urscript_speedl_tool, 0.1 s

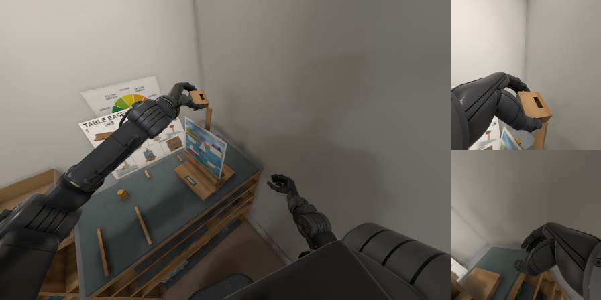R 187 513 338, -74 31 60, 63 1 78, 24, tips 13 21 104, 17 57 106, 3 58 105, -11 58 102, -23 60 92. L -97 233 475, 59 53 61, 40 47 -79, 51, tips 13 -5 105, 20 -69 105, 5 -69 105, -9 -36 47, -18 -35 43. Base. Head -20 45. Camera 648, 0 71 71, 100 0 0

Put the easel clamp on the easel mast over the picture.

speedl(in_tool([0.000, 0.000, 0.000, 0.00, 0.00, 0.00]), a=5) # right
rq_move(178) # right
set_thumb([0.000, 0.000, 0.000]) # right
set_index([0.000, 0.000, 0.000]) # right
set_middle([0.000, 0.000, 0.000]) # right
set_ring([0.000, 0.000, 0.000]) # right
set_little([0.000, 0.000, 0.000]) # right
speedl(in_tool([0.029, -0.017, 0.040, -0.07, -0.16, -0.68]), a=5) # left
rq_move(140) # left
set_thumb([0.000, 0.000, 0.000]) # left
set_index([0.000, 0.000, 0.000]) # left
set_middle([0.000, 0.000, 0.000]) # left
set_ring([0.000, 0.000, 0.000]) # left
set_little([0.000, 0.000, 0.000]) # left
set_base([0.000, 0.000, 0.00])
set_head([0.00, 0.00])
